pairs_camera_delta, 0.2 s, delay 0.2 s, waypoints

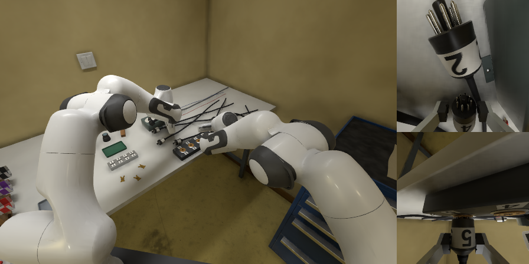R 88 -23 1053, -16 10 98, -98 13 -18, 31. L -184 -32 1134, -3 68 73, -39 -68 62, 40. Camera 1528, 0 -79 -61

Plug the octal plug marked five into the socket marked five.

R: position x=+0 y=+13 z=+8 rotation rx=-1.6 ry=+0.3 rz=-0.3 grip=-31 | L: position x=+0 y=+1 z=+1 rotation rx=+0.2 ry=+0.4 rz=-0.4
